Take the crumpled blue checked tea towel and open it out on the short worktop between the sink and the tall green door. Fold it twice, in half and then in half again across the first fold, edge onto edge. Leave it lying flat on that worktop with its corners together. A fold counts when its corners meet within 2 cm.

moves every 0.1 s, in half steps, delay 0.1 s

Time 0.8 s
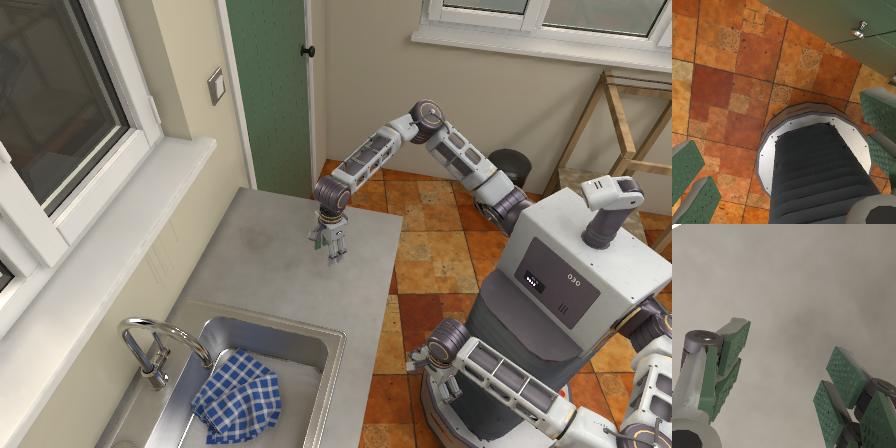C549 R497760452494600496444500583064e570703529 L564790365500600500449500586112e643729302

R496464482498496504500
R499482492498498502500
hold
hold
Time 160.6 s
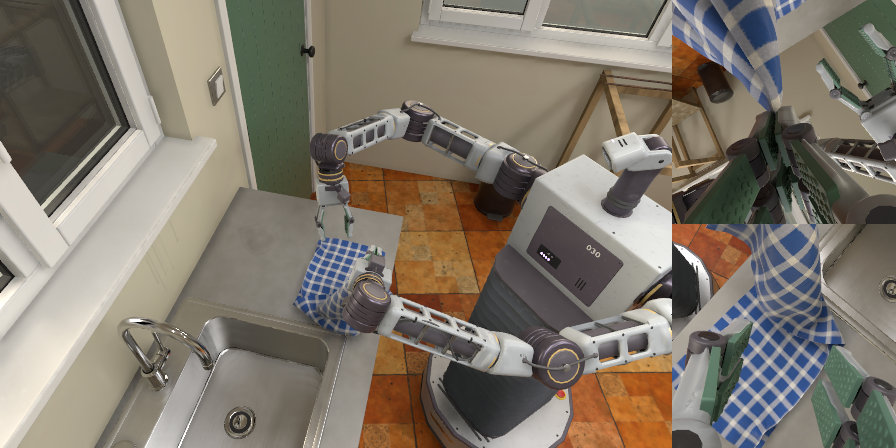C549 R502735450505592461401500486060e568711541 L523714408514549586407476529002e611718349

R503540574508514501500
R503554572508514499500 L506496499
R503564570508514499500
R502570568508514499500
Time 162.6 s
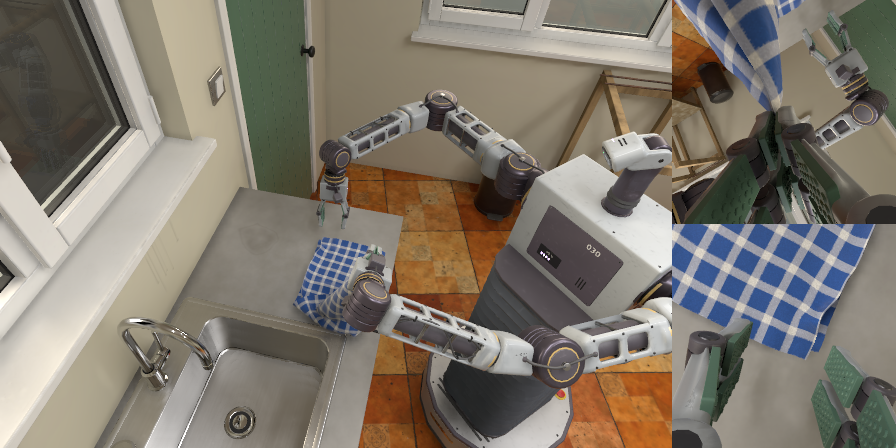C549 R501772493496597476401500515060e590714559 L524714408514549586407476529002e611718349

R519490472474492502500e513508507 Le497492512
R521490466470492501500 Le498490502
R523490462468490501500
R523488462468490501500
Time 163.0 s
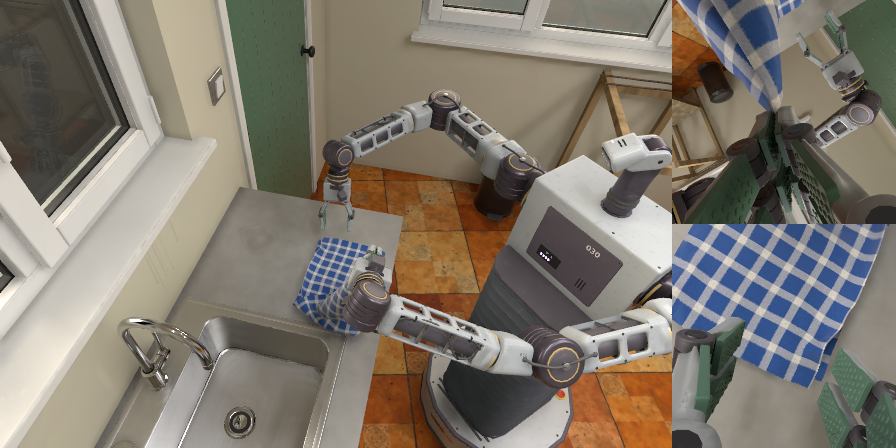C549 R504771487497591460400501510070e594715561 L524714408514549586407476529002e611718349

R523488464468490501500
R523490464468490501500
R523490464468490501500 L506498499
R523490464468490501500
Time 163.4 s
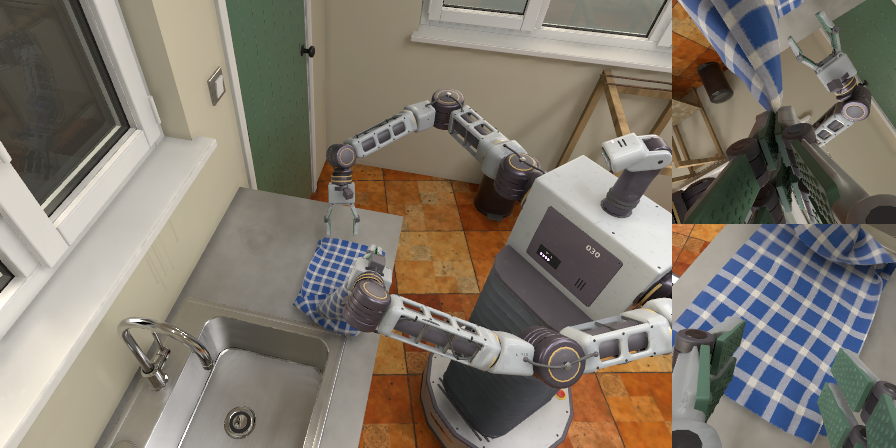C549 R509770479501579439400502501070e597715562 L524714408514549586407476529002e611718349

R523488462468490503500
R523488464470492501500
R519490470474492500500
R514492479480494502500
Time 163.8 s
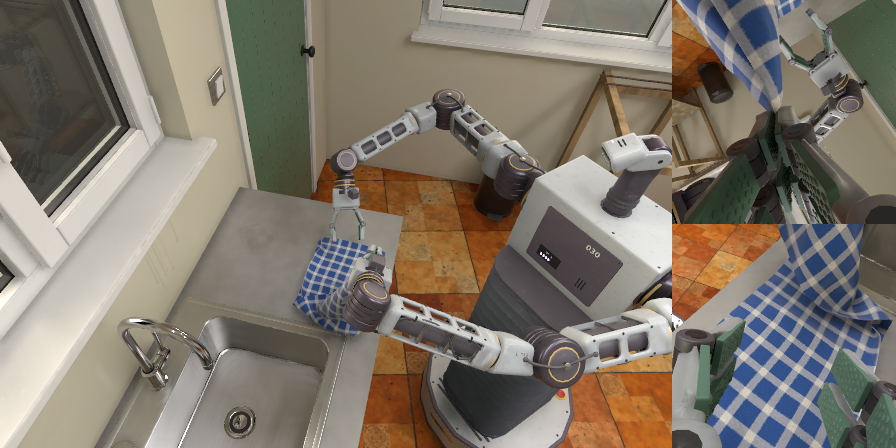C549 R513768471505563423400501494070e598715563 L524714408514549586407476529002e611718348

R509494489
R506496495496500500500
hold
hold
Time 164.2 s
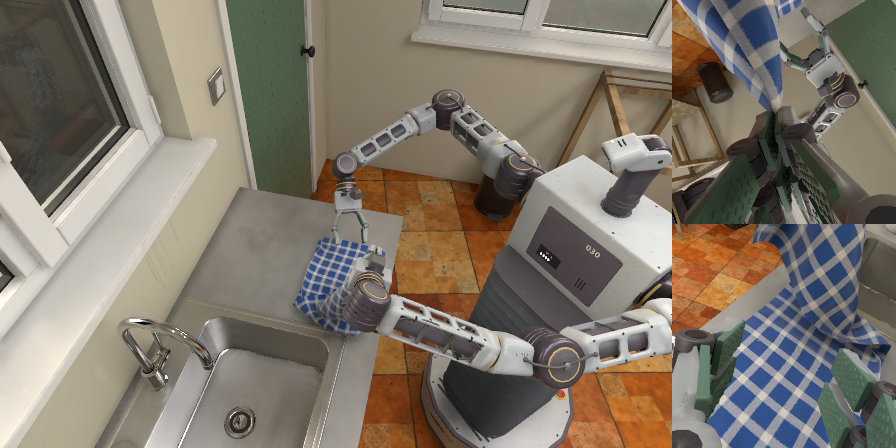C549 R514768468507556417400499491070e599716563 L524714408514549586407476529002e611718348

R504504500508504499486 L494500505500490500500
R504512498514510499500 L483502510500480500500
R506516495518514498500 L473506515500472500500
R506520495520516498500 L467508517500466500500
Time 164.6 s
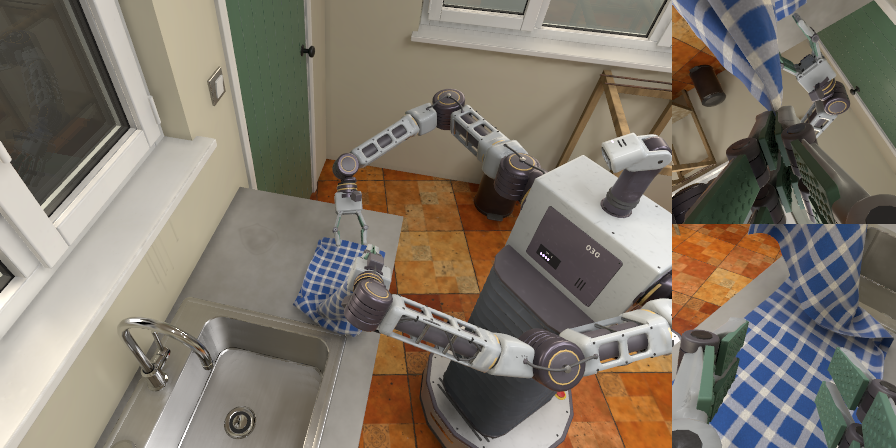C549 R515770468505560420400501495059e599716563 L521715410508549587406476522002e612720347

R506524495522518498500e498502500 L466508519500464500500e509522485
R504524496522518500500 L464508519500464502500e507518487
R504522496522518500500 L462508520500464502500e507516491
R506526497522516498500 L462510520500462500500
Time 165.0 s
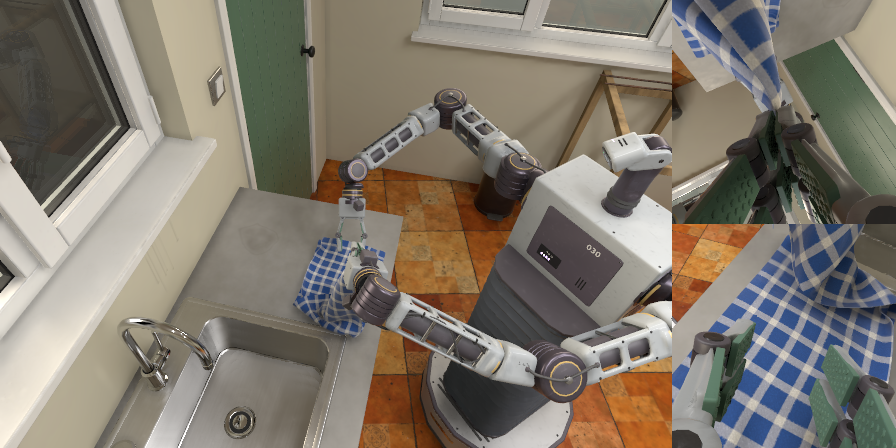C549 R515775467496571430400501508056e600715563 L513717414486549586403476498002e613725343

R504526496518514498500 L463510517502462500500
R504526496514512501500 L463510517500464502500
R504524498508506501500 L463508517500464502500
R504522500504502500500 L464508519500464500500
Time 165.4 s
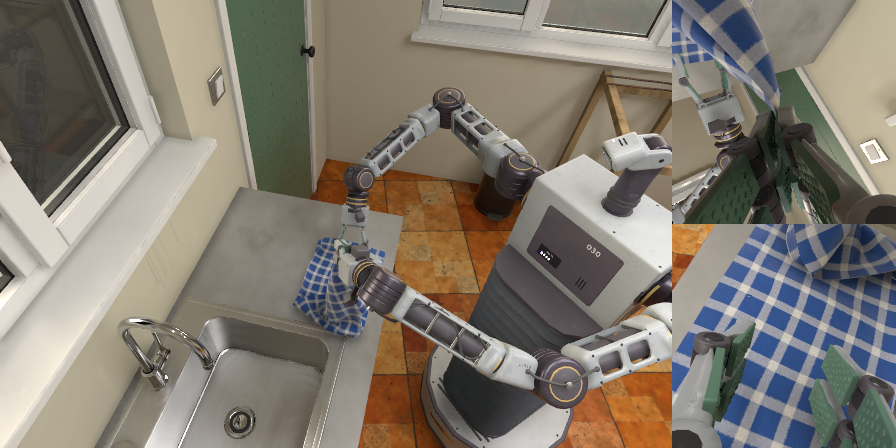C549 R515781466489580441402500519056e599714563 L504720418464549579407476472002e614728342

R504522500 L464508519500462500500
R502518498 L466506519500464502500
R502514498 L473506515500470502500
R502510498 L481502510500478502500
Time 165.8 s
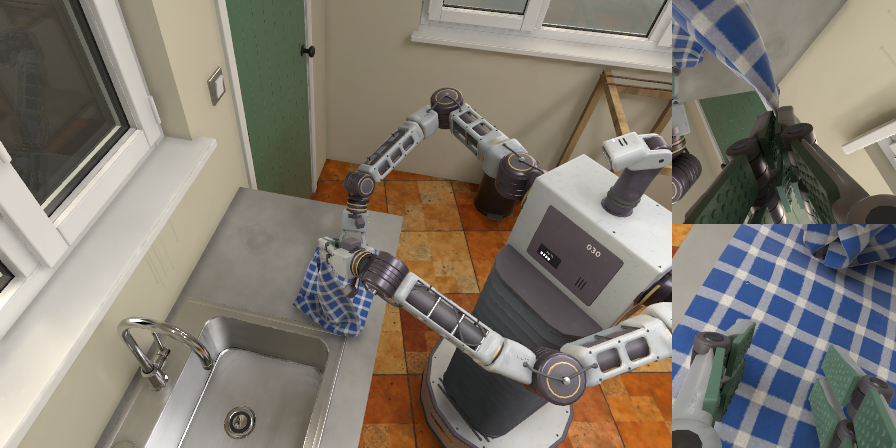C549 R515787466489581442402500520056e597714562 L495723422444549567418476449002e614728343

R502504500 L492500505500488500500
hold
R504496500
L504496498
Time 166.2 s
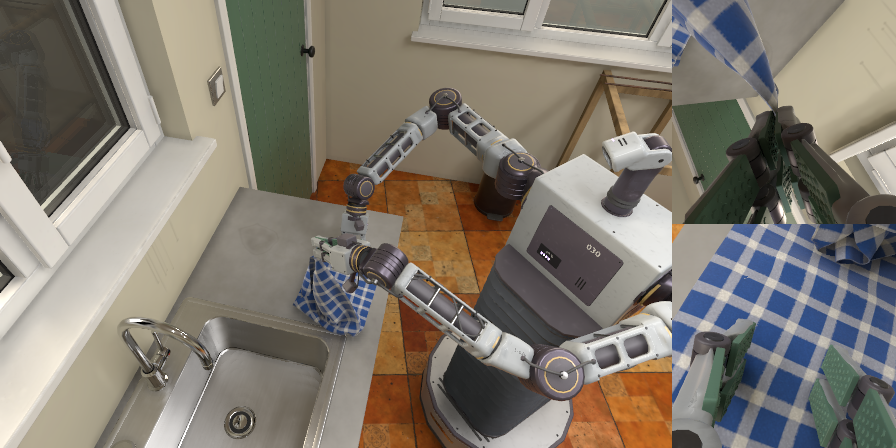C549 R515789466489581443402500520056e596714562 L492724423437549561423476441002e613727344

hold
hold
hold
hold
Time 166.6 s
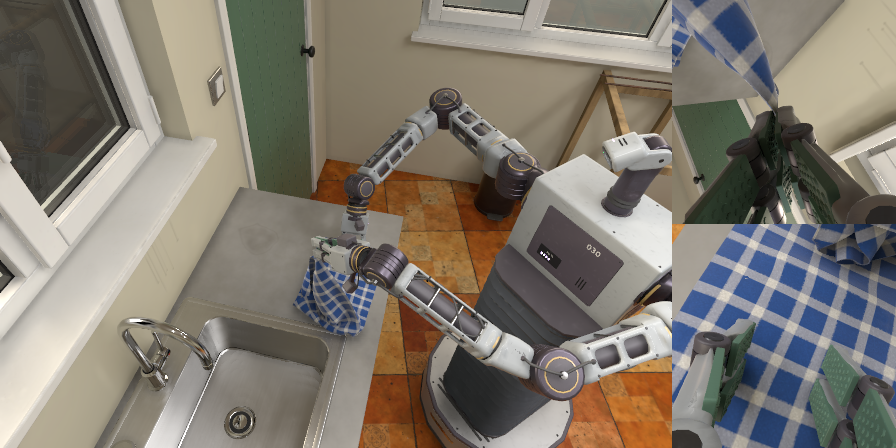C549 R515789466489581443402500520056e596714562 L492724423438549561423476441002e613727344

hold
hold
hold
hold
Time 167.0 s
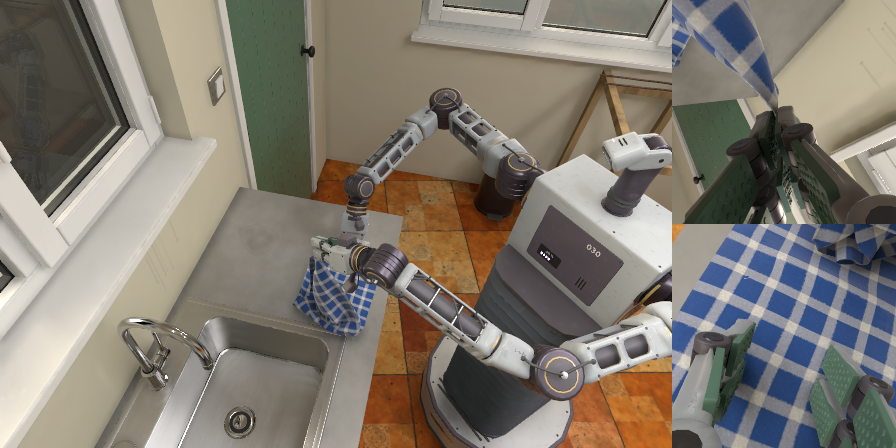C549 R515789466489581443402500520056e596714562 L492724423438549561423476441002e613727344

hold
hold
hold
hold
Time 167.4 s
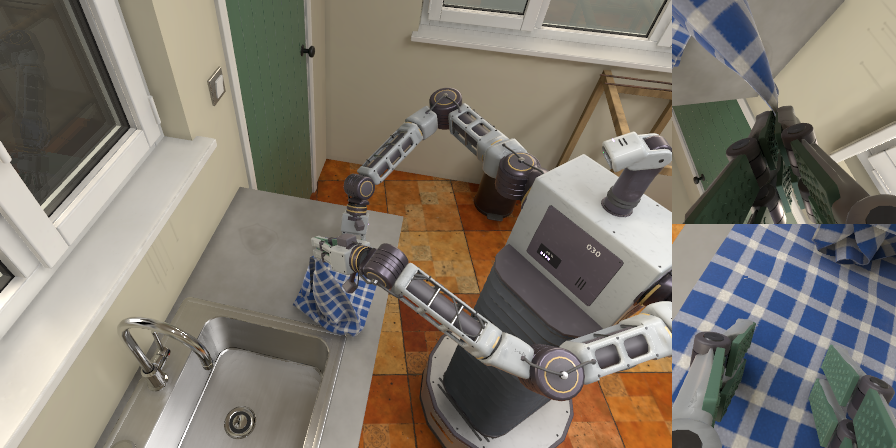C549 R515789466489581443402500520056e596714562 L492724423438549561423476441002e613727344

hold
hold
R502500498
R502502498
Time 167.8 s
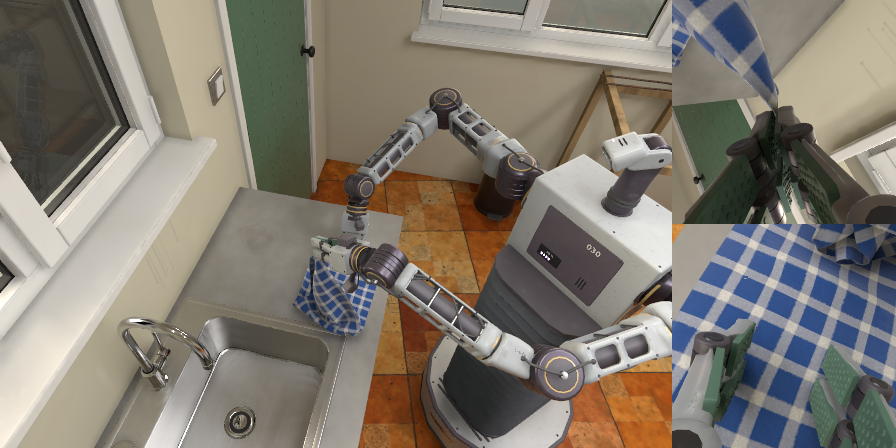C549 R515789466489581443402500520056e596714562 L492724423438549561423476441002e613727344

R504502500
R505504506
R504504524
R506502546500498500500
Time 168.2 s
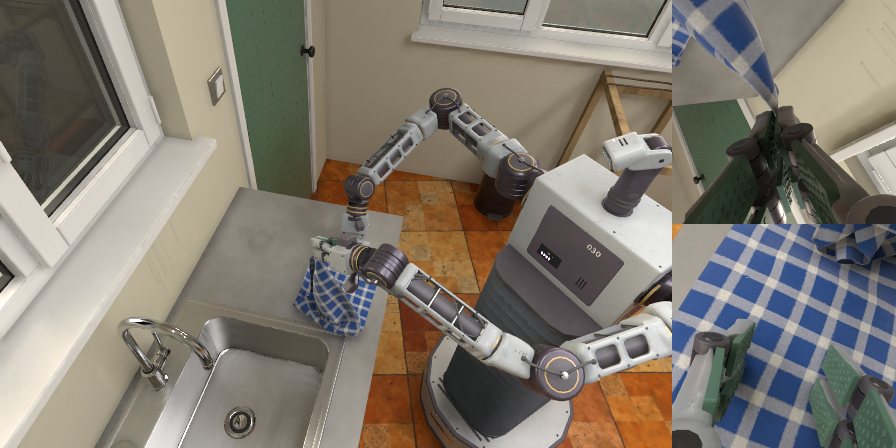C549 R515789466488581442402500519056e596714562 L492724423438549561423476441002e613727344

R506502564500496500500
R507502572500494498500
R507502576502494498500
R507502576502496500500
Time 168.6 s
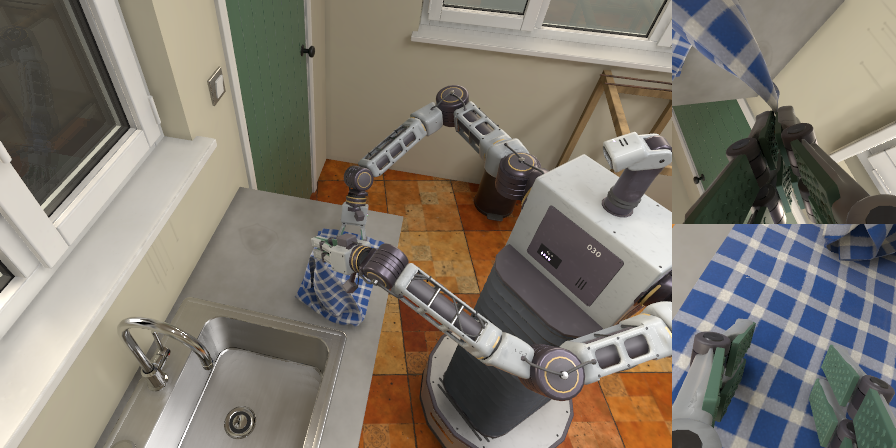C549 R515789478490581442401500517056e603713564 L492724423438549561423476441002e613727345

R507502576500496500500
R507502574500494498500
R505502576502494498500
R505502576502494500500
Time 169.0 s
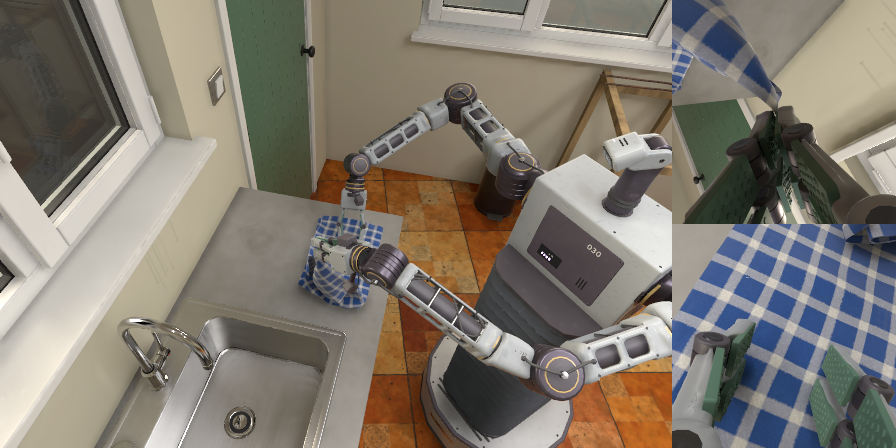C549 R516789494492581442401500513056e609712566 L492723423438549561423476441002e613727344

R507502576500494500500
R509502572
R508502560502496500500
R506502542
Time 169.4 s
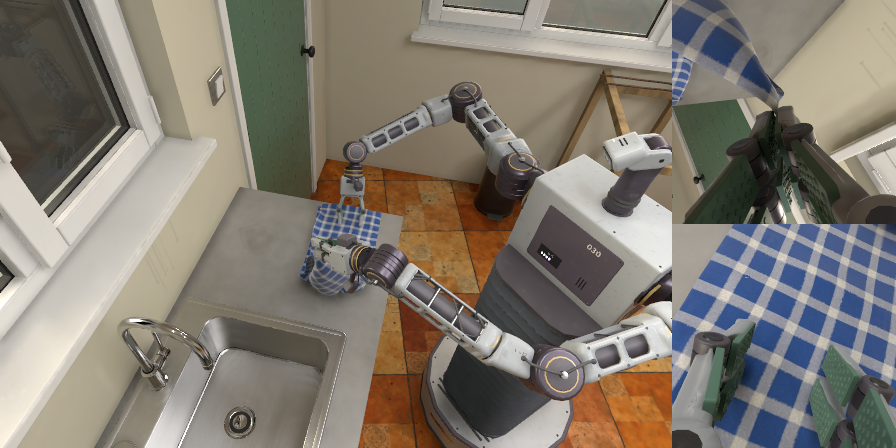C549 R517789509494581441400500509056e614712567 L492724423438549561423476441002e613727344

R504502522
hold
hold
hold
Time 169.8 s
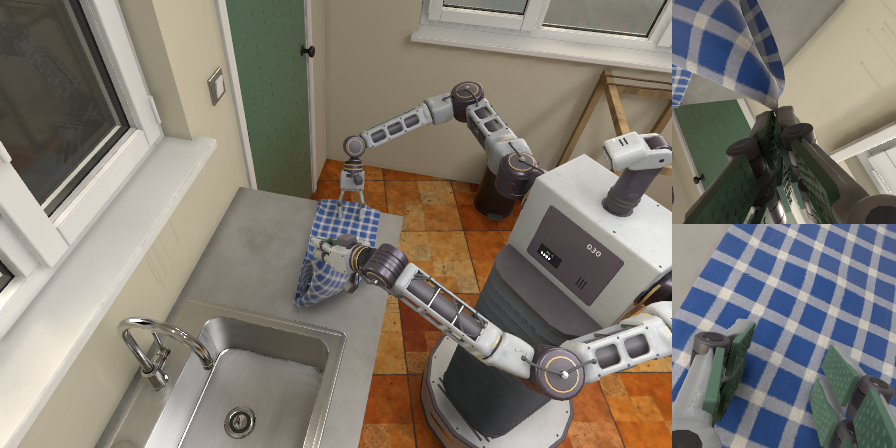C549 R517789515495581442400500508056e615712568 L492724423438549561423476441002e613727344

hold
hold
hold
hold
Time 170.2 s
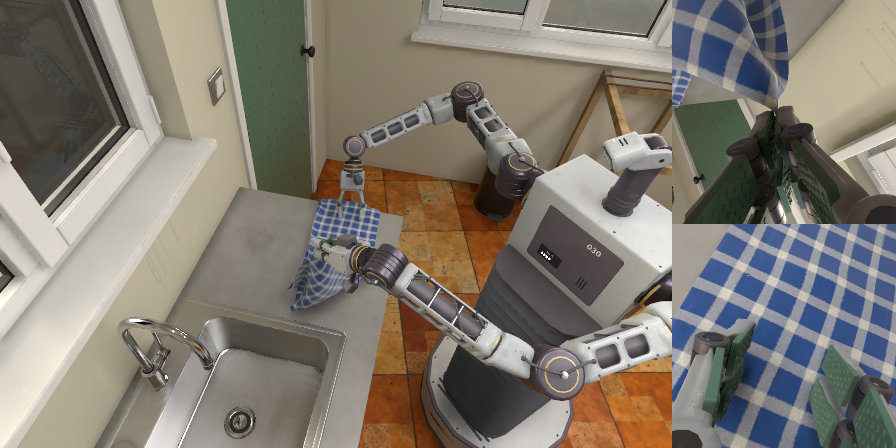C549 R517789515495581442400500508056e615712568 L492724423438549561423476441002e613727344

hold
hold
hold
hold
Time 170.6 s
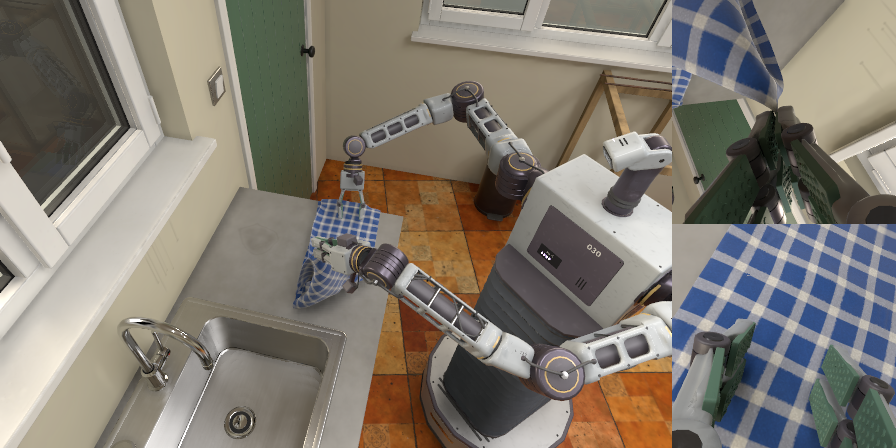C549 R517789515495581442400500508056e615712568 L492724423438549561423476441002e613727344

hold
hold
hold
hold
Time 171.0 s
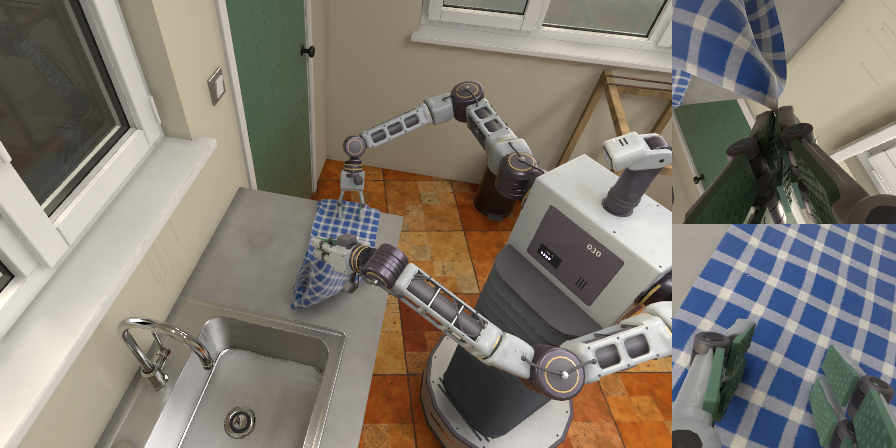C549 R517789515495581442400500508056e615712568 L492724423438549561423476441002e613727344

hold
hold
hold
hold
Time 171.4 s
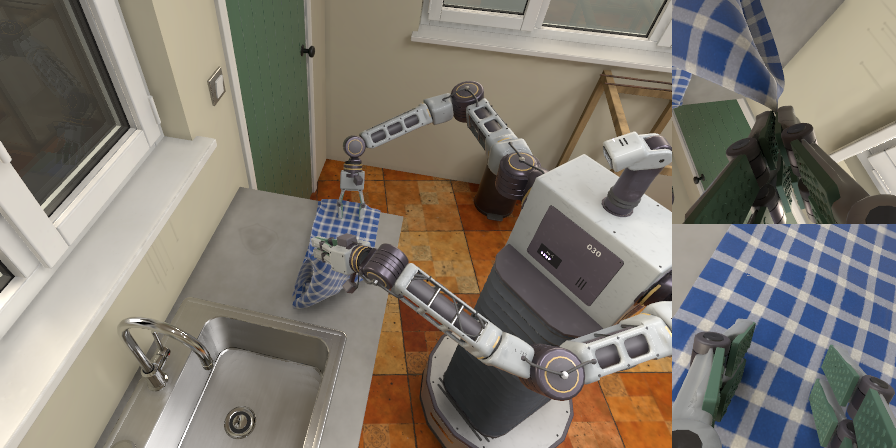C549 R517789515495581442400500508056e615712568 L492724423438549561423476441002e613727344

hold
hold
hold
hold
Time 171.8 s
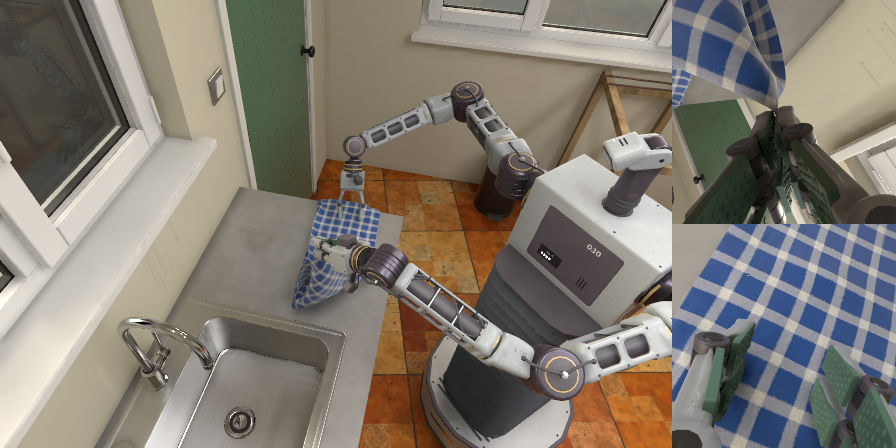C549 R517789515495581442400500508056e615712568 L492724423438549561423476441002e613727344

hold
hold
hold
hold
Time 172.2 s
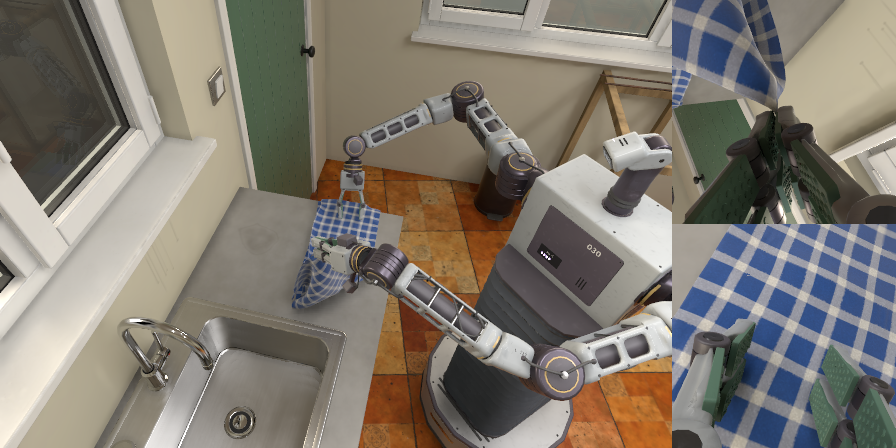C549 R517789515495581442400500508056e615712568 L492724423438549561423476441002e613727344

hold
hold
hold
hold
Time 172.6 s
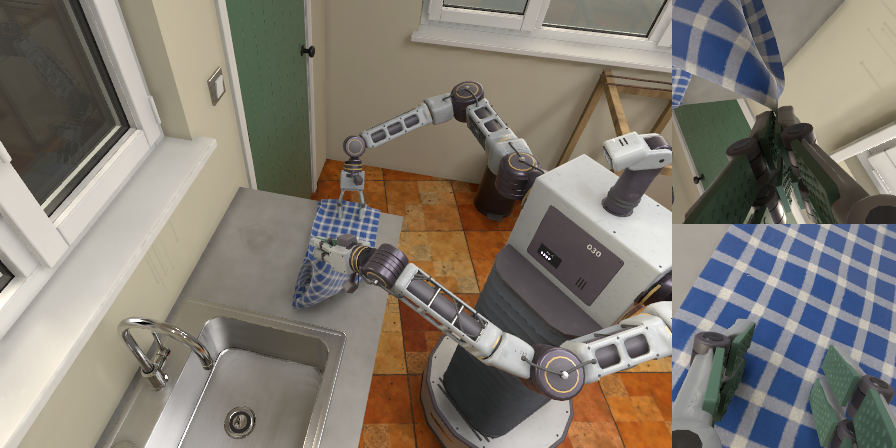C549 R517789515495581442400500508056e615712568 L492724423438549561423476441002e613727344

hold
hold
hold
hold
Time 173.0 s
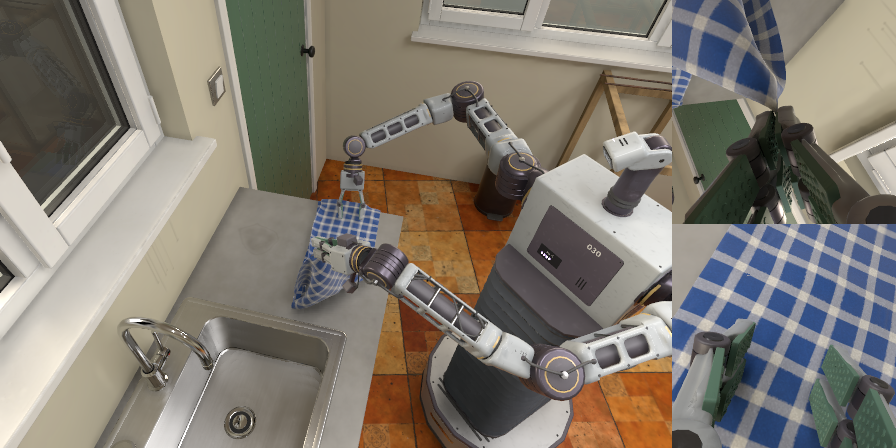C549 R517789515495581442400500508056e615712568 L492724423438549561423476441002e613727344

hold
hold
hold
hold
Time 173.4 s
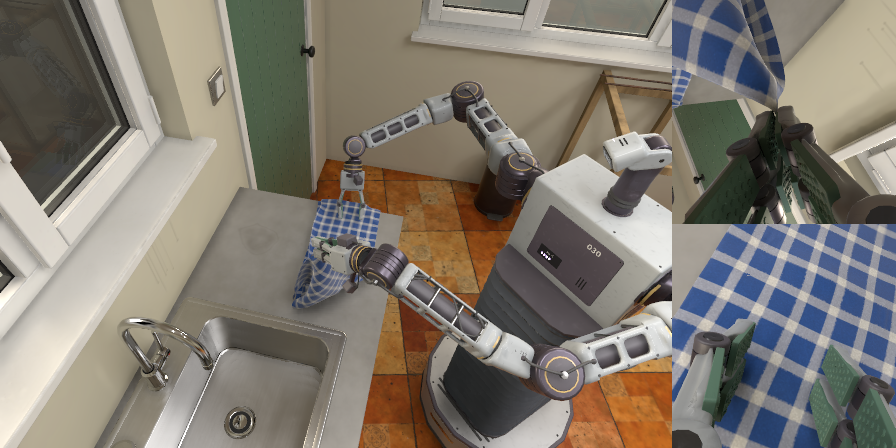C549 R517789515495581442400500508056e615712568 L492724423438549561423476441002e613727344

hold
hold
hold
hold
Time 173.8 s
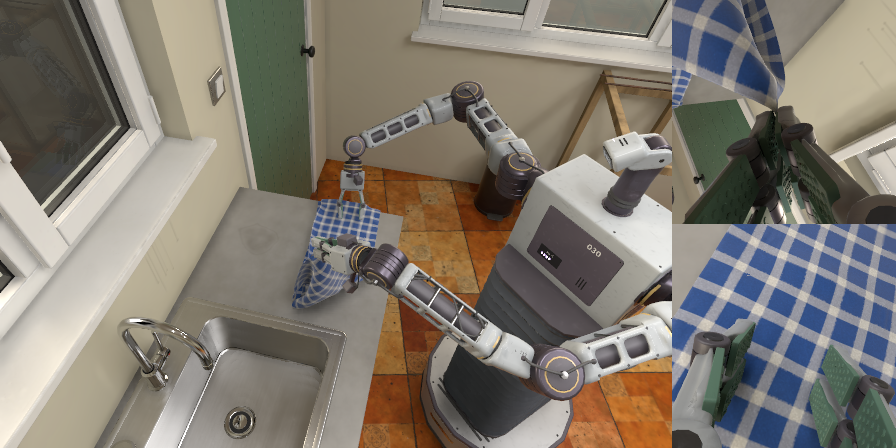C549 R517789515495581442400500508056e615712568 L492724423438549561423476441002e613727344

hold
R507480509492506497500
R512464521485512491500
R517460529481516486500
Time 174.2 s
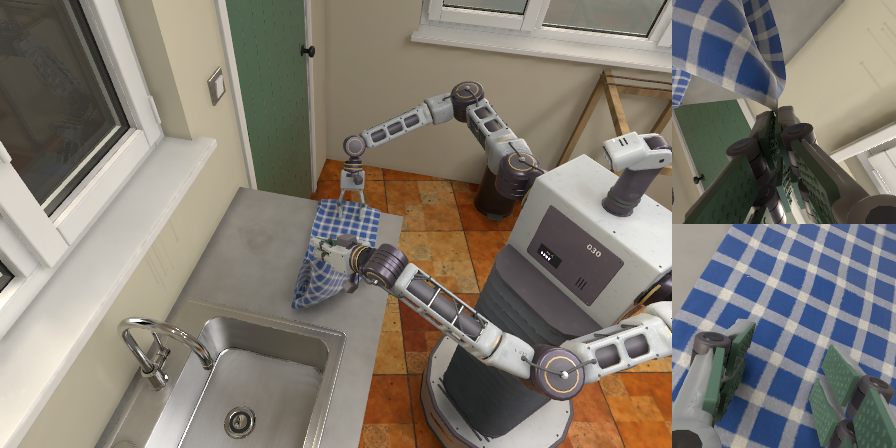C549 R517788516495580440400501510056e616712568 L492724423438549561423476441002e613727344

R519466530478518482500
R521476532478520480500
R523488532478520478500
R523494532480518476500
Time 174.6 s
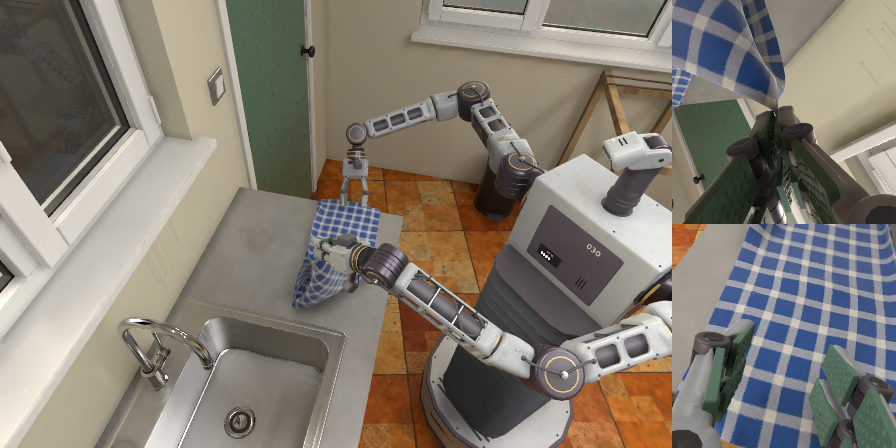C549 R521782523496571429404516522056e621712569 L492723423438549561423476441002e613727344

R523496530480518476500
R523496530480520476500
R525496532482520476500e506516501
R525496532482518478500e510528501 Le497498508
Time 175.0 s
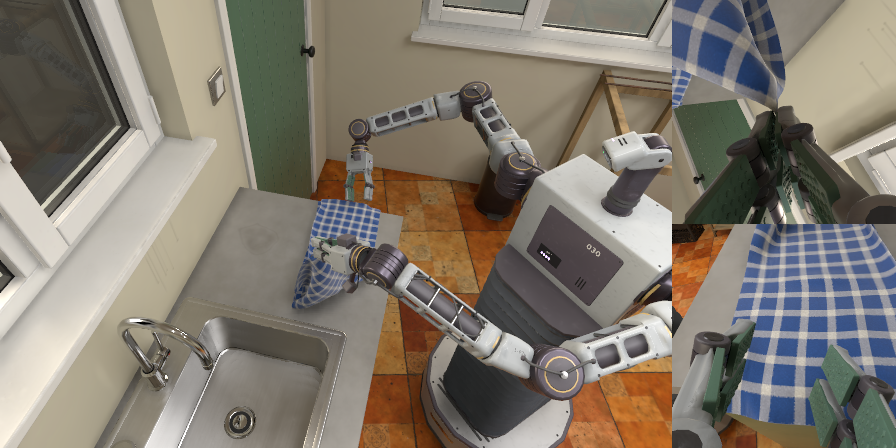C549 R525781529497559420413537531056e623713569 L492724423438549561423476441002e613727344

R525498530480518478500e512536501 Le497496508
R523498528480518476500e508532499
R523504526481518474500e504534500
R522506522481516474500e506538497
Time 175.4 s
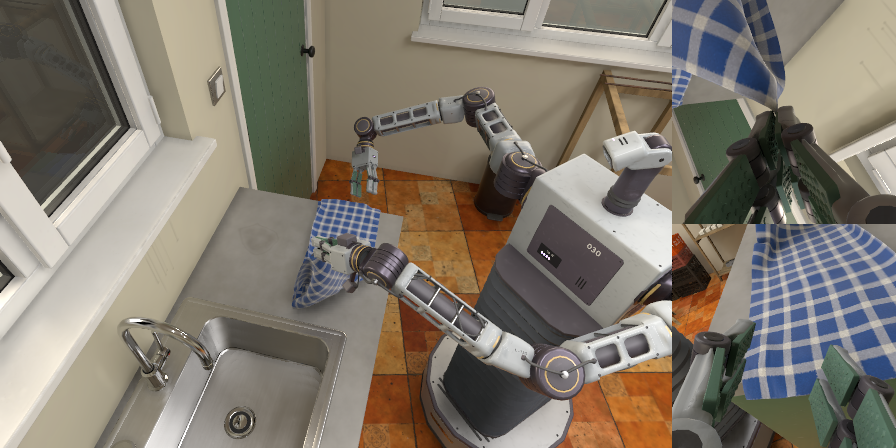C549 R530782536494548412426557536056e627719569 L492723423438549561423476441002e613726344

R522508520481514474500e506542495
R522508518479512474500e496532496
R521516514481512472500e492536497
R519518510481510472500e497542492
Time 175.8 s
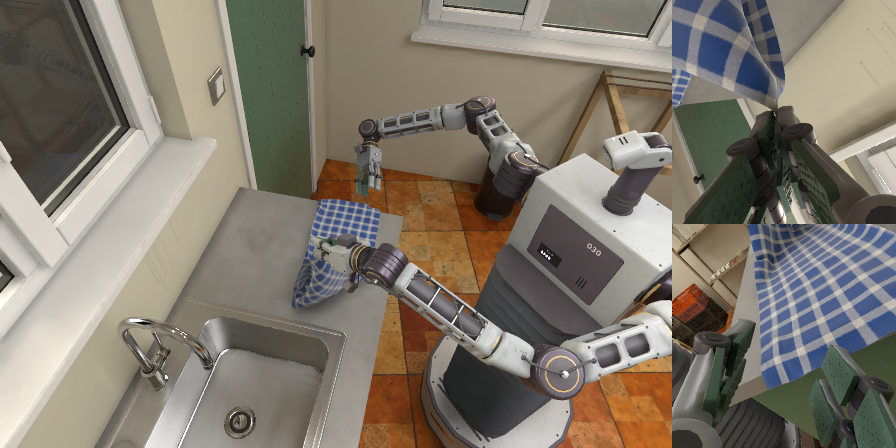C549 R534784541493536407443575533056e629726569 L492723423438549561423476441002e613726344

R519518506479510472500e491538493
R521520506479508470500e493540491
R521522508481508470500e497548488
R519520508481508472500e495542488
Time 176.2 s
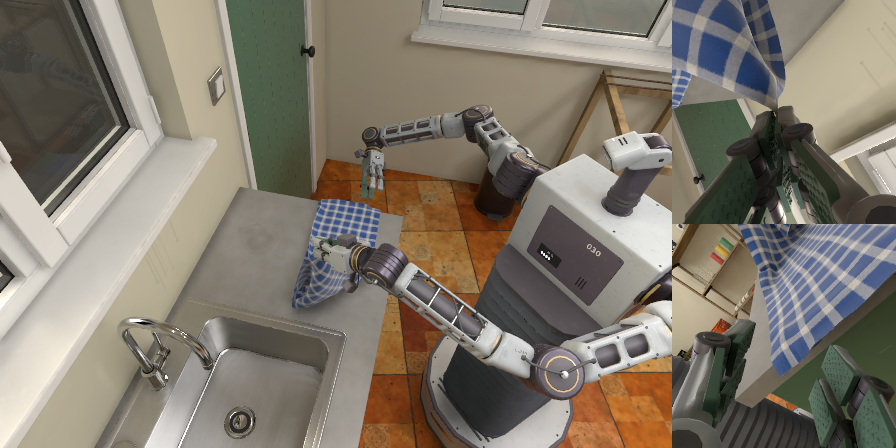C549 R538789543492523403465590524056e630735567 L492724423438549561423476441002e613727344

R519522506481508472500e497542486
R519522506481508472500e501546484
R519520506481508472500e501544484
R516516504484508477500e502542484
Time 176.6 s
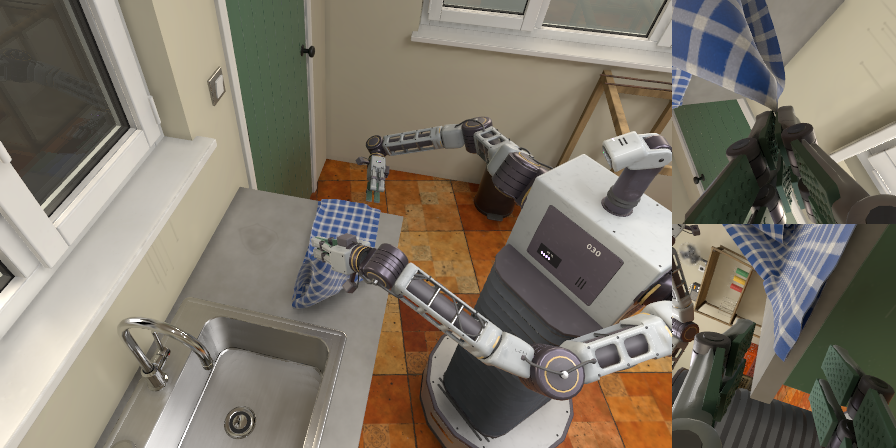C549 R541794545490511401487598512056e631744564 L492724423438549561423476441002e613727344

R512512503488506483500e502540484
R508504501495502490500e499526488
hold
hold
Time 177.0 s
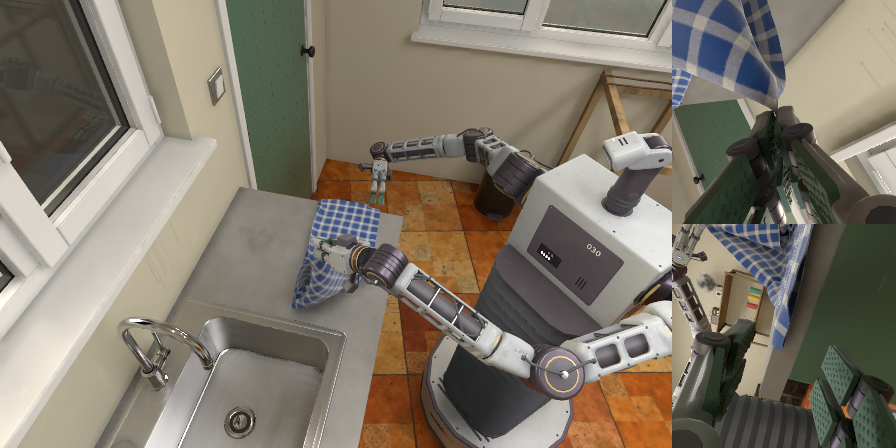C549 R543798546487503401501600503056e633752561 L492724423438549561423476441002e613727344

hold
hold
hold
R503498486500500500486e501514494
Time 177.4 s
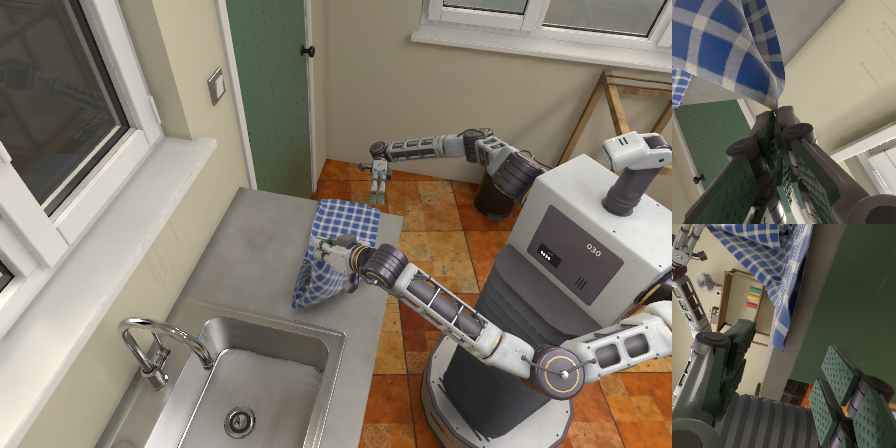C549 R543798546487504401501600504056e633752561 L492724423438549561423476441002e613727344

R501498472e515528485 L504496500
R498496460500502500500
R498494454
R498496452500502502500
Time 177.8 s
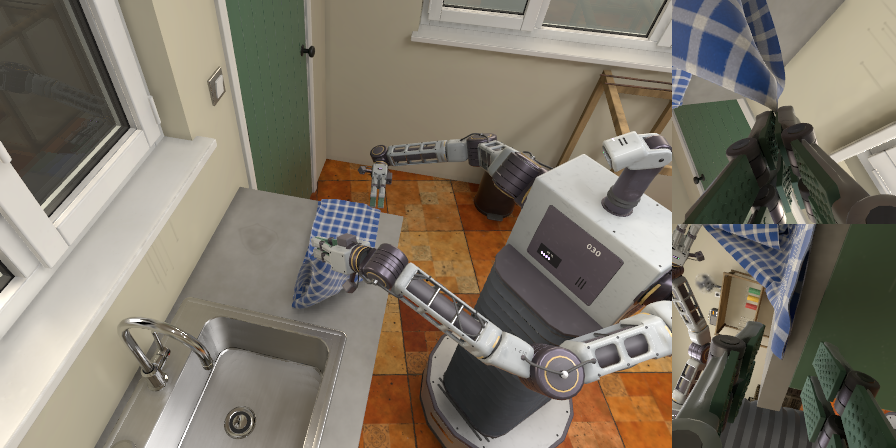C549 R543798540486504401501600504042e636756559 L492724423438549561423476441002e613727344

R500498454
R498498460500502500500
R499496472
R503496486
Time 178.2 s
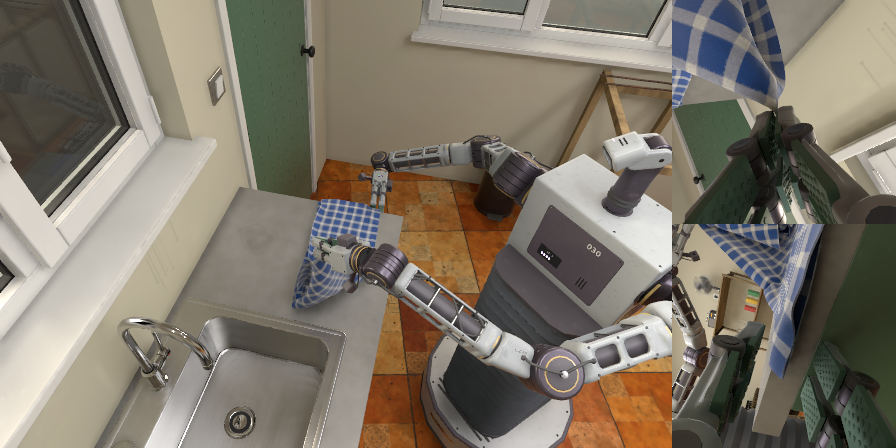C549 R542798530485504401501600504042e640757558 L492724423438549561423476441002e613727344

R503496494
hold
R502496500
R502496500500500500460
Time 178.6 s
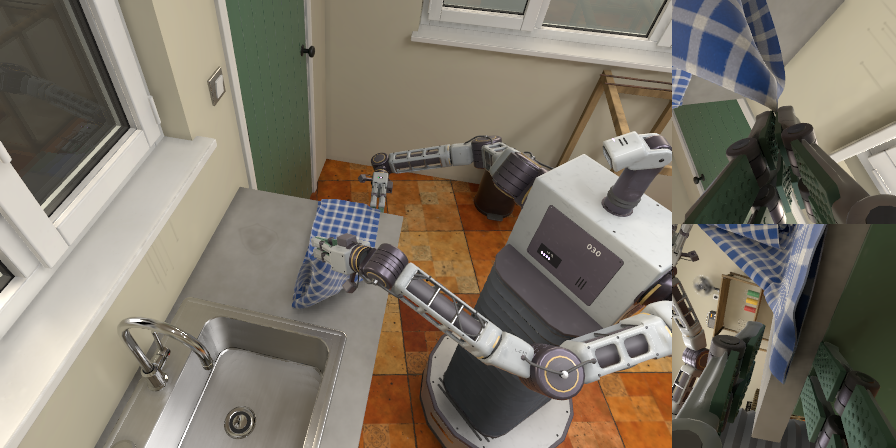C549 R542798529485504401501600504042e640757558 L492724423438549561423476441002e613727344

R502496500500500500460
R502496500500500502460
R504496500500500502471
hold
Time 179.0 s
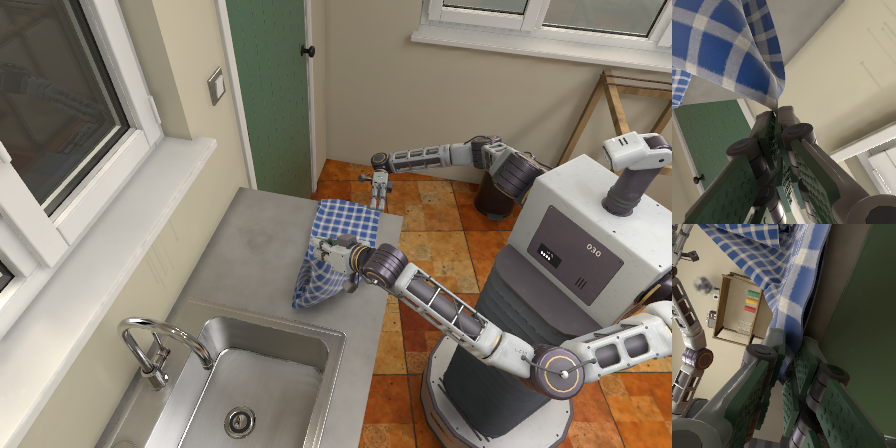C549 R542798530485503401500600504004e640757558 L492724423438549561423476441002e613727344

hold
hold
hold
hold
